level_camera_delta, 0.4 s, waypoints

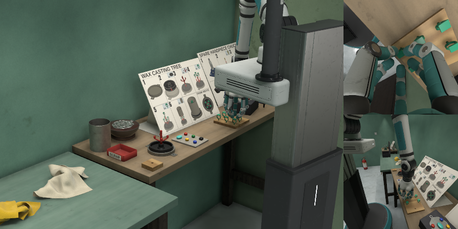R 301 802 2179, -5 100 -6, 65 8 75, 26, tips 0 -21 146, 20 -7 146, 12 17 146, -12 17 146, -20 -6 147. Base. Camera 865, 0 35 94, 100 -1 0

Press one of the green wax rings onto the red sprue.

R499516499500500500492t500504500i496502500m497497500r503496500l505502500 B500500500
